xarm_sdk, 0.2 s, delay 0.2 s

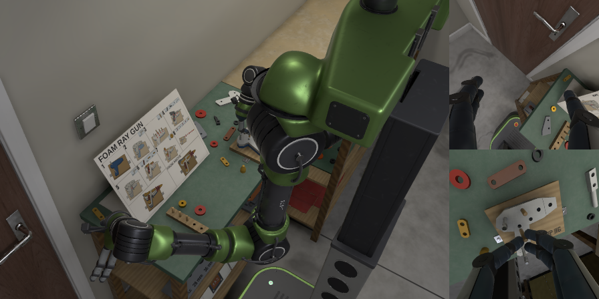R 425 -304 98, -16 -15 -98, -24 -95 18, 0, tips 0 -9 145, 12 9 147, -12 7 146. L 421 459 287, 45 21 -87, 61 -78 13, 126, tips 0 75 145, 12 -74 147, -12 -74 147. Base. Camera -132 779 1281, 36 -58 -73, -83 -55 3
right.set_servo_cartesian([424.6, -304.4, 97.6, 169.5, 6.9, -15.1])
right.set_gripper_position(0)
right.move_thumb(0.0, -8.5, 145.1)
right.move_index(11.5, 9.0, 147.1)
right.move_middle(-11.5, 6.8, 145.6)
left.set_servo_cartesian([420.9, 459.1, 287.3, 171.6, -28.6, 41.9])
left.set_gripper_position(850)
left.move_thumb(0.0, 75.2, 145.4)
left.move_index(11.5, -74.0, 146.6)
left.move_middle(-11.5, -74.1, 146.5)
base.move(0.0, 0.0, 0.0)

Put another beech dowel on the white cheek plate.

right.set_servo_cartesian([426.7, -303.0, 85.8, 166.5, 5.1, -15.4])
right.move_thumb(0.0, -5.5, 143.9)
right.move_index(11.5, 4.2, 145.2)
right.move_middle(-11.5, 7.6, 145.5)
left.set_servo_cartesian([421.2, 458.8, 287.3, 171.6, -28.6, 41.9])
left.move_index(11.5, -74.1, 146.5)
base.move(0.1, 0.1, 0.0)
